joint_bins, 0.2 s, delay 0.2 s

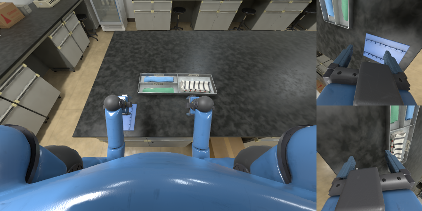R joints -1 -4 139 1 -108 -88, 445 -204 952, 46 2 -89, 89 -1 46, 92. L joints -2 -3 138 2 -107 -89, 451 197 951, 46 -4 -89, -89 2 -46, 94. Torso joints 654. Base. Head 0 60. Camera 97 0 1563, 50 0 -87, 0 -100 0

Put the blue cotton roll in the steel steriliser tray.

done
